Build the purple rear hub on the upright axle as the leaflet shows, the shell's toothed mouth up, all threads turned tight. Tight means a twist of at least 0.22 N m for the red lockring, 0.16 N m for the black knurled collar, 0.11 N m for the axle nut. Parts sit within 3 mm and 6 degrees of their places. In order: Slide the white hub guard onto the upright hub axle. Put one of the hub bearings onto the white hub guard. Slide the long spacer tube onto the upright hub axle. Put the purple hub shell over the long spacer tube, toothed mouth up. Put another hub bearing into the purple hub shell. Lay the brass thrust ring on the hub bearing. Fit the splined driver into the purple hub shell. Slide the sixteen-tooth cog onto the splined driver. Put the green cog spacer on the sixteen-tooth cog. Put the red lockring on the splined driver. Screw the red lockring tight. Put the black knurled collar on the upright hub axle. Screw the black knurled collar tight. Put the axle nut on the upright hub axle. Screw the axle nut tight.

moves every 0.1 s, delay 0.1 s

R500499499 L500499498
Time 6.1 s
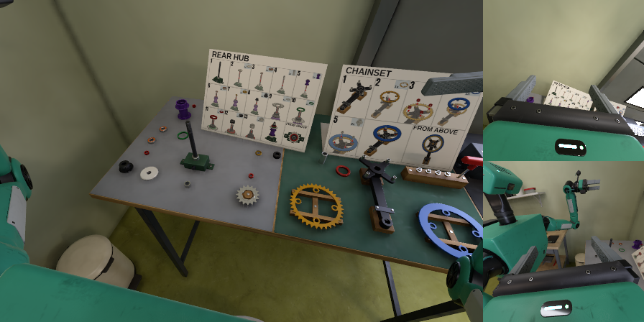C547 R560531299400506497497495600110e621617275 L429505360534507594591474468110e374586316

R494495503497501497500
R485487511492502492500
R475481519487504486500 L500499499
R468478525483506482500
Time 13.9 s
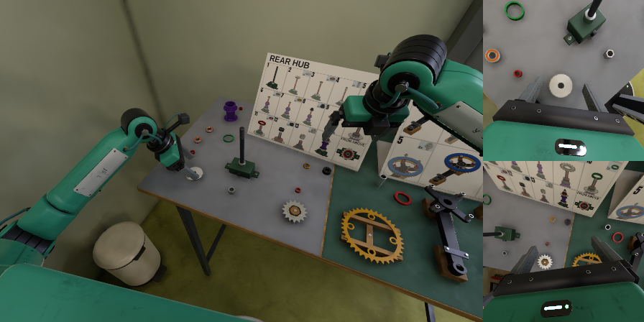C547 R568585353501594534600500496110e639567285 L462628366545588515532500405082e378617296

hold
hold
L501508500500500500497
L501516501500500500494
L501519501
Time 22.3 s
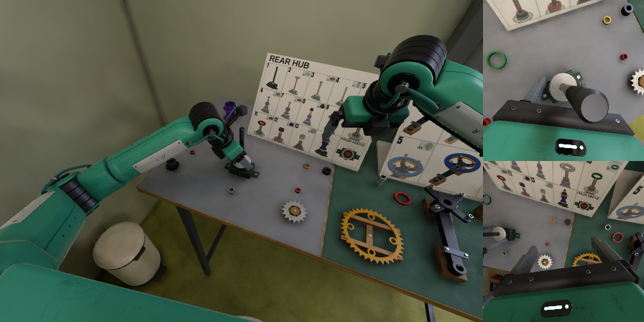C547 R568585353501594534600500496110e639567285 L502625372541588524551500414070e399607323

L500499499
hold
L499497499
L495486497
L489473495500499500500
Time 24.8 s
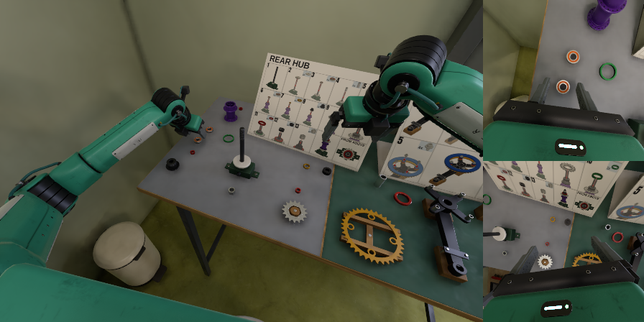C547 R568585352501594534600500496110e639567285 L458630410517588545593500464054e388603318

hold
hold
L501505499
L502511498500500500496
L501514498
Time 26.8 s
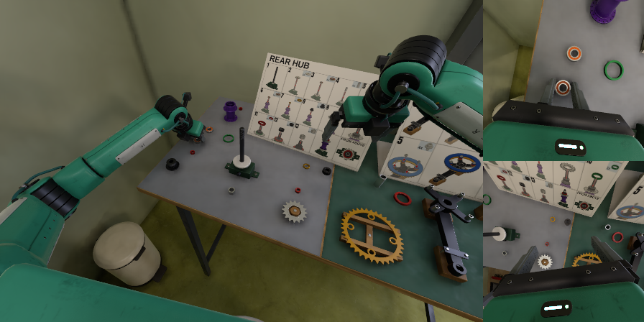C547 R568585353501594534600500496110e639567285 L459636410517588545593500464031e388605317

L500499499500500500490
L500499499500500500490
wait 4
L502485497501501500500
L504471494501503500500
L509459489500507500500
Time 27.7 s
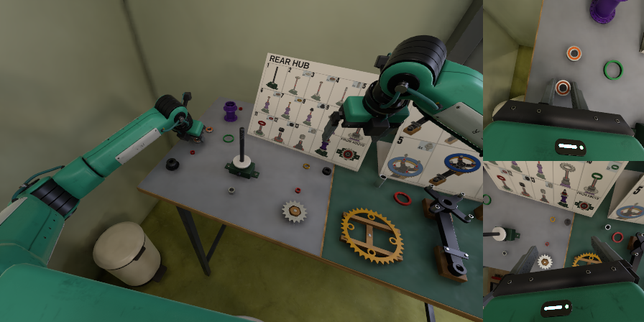C547 R568585353501594534600500496110e639567285 L459634410517588545593500463030e388604317

L515455483499510500500
L519453478500513500500
L521455476500515500500
L522457474500517500500
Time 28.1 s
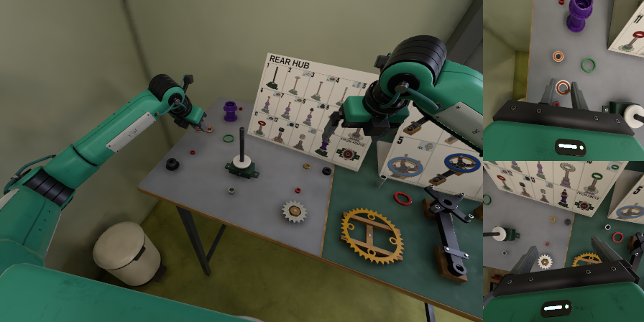C547 R568585353501594534600500496110e639567285 L464616404523588542587500451030e387598320

L524460472499518500500
L526462469499518500500
L528464467500517500500
L530469465500515500500
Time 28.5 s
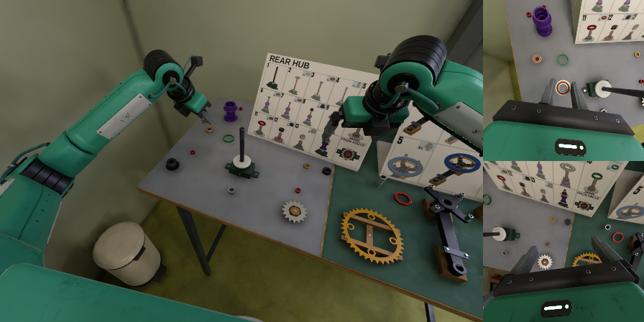C547 R568585353501594534600500496110e639567285 L475599392533588535572500431030e389593325

L532473463500513500500
L533481462500510500500e521500512
L533487462500507500500
L527494468499504500500
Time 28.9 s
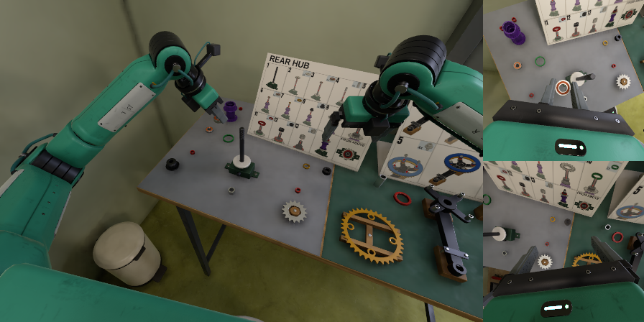C547 R568585353501594534600500496110e639567285 L488588377539588529558501418030e395590330

L519497477499502500500
L510499488
hold
hold
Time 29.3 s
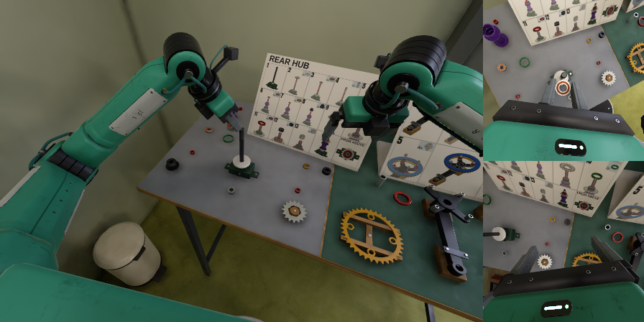C547 R568585353501594534600500496110e639567285 L497586368540588526554500416030e401591332

hold
L506500503
L513502508
L515504509
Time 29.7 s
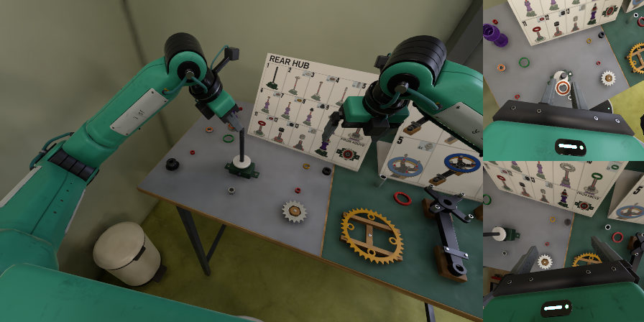C547 R568585353501594534600500496110e639567285 L498587368540588526554500416030e402591333

L511505507
L506504503
L501504500
L499505499
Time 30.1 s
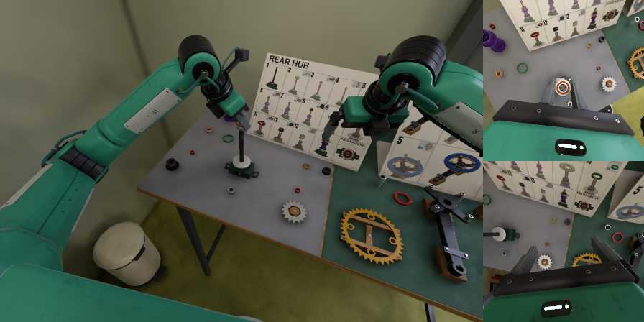C547 R568585353501594534600500496110e639567285 L502589372540588526554500416030e406591334

L499505499
L500503499
hold
hold
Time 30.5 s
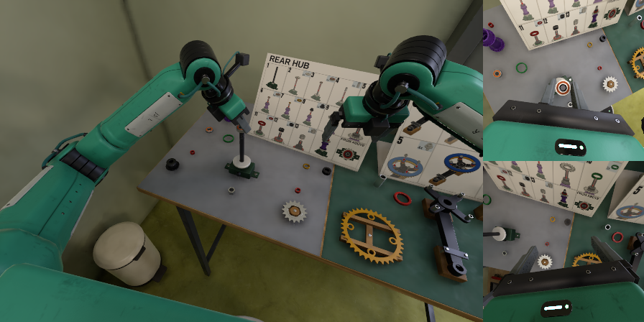C547 R568585353501594534600500496110e639567285 L502591372540588526554500416030e406592334

hold
L499511499
L499524499
L500533499
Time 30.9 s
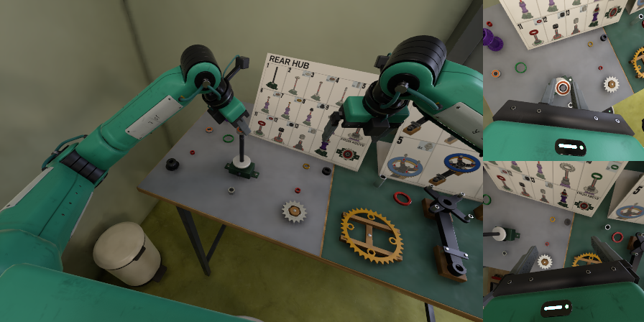C547 R568585353501594534600500496110e639567285 L502595372540588526554500416030e405593333

L500537499
L500540499
L500539499
L500533498
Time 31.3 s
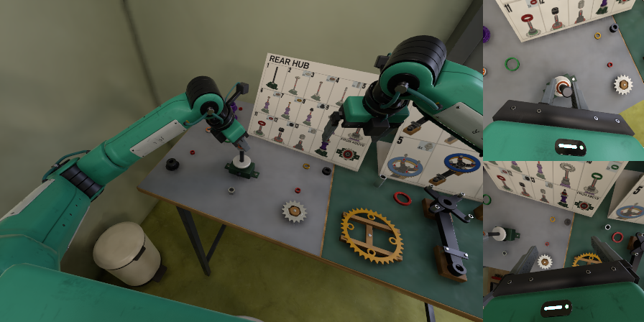C547 R568585353501594534600500496110e639567285 L503611372540588526554500416030e402600328

L500527499
L500519499
L500513498500500499500
L500506499
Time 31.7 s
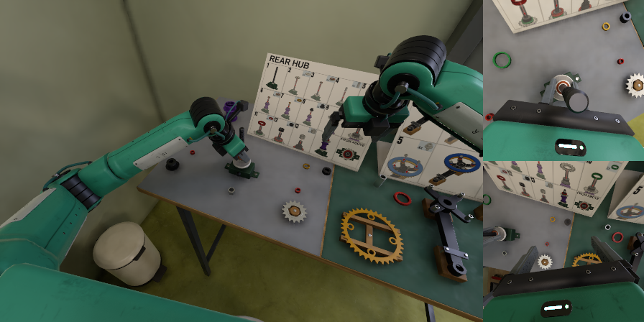C547 R568585353501594534600500496110e639567285 L502622372540588526554500416030e400606324

L500502499500500500514
hold
hold
hold
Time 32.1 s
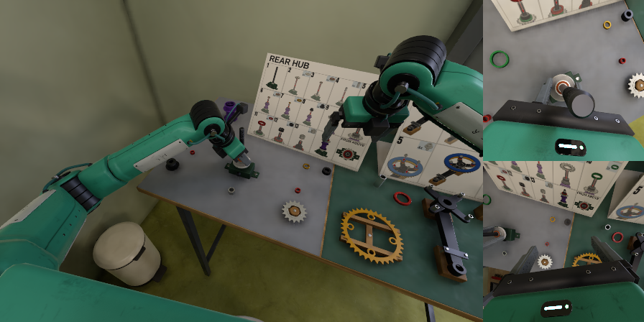C547 R568585353501594534600500496110e639567285 L502623372540588526554500416044e400606323

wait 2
R512505500501503500490 L496485497
R525512501503506500474 L492471496
R536519501504508500500 L488459494500498500500
R542523502504509499484 L484453494500497501500e495484508
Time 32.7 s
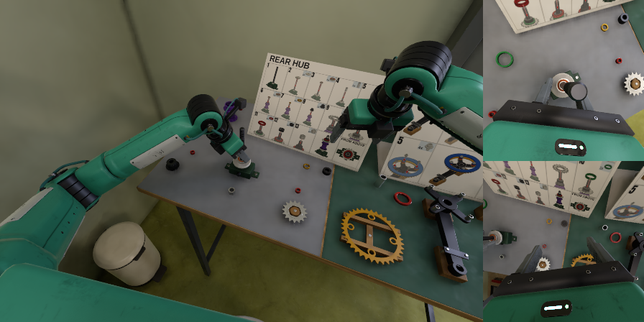C547 R573588353503593536600500492084e642568281 L501617371540588526554500416044e399604324

R545525502505510499500 L478452496500495501500
R544526503505510499486 L473454498499493501500
R543527502505510499500 L467457500499490501500
R541530502504510498490 L461461503499487502500
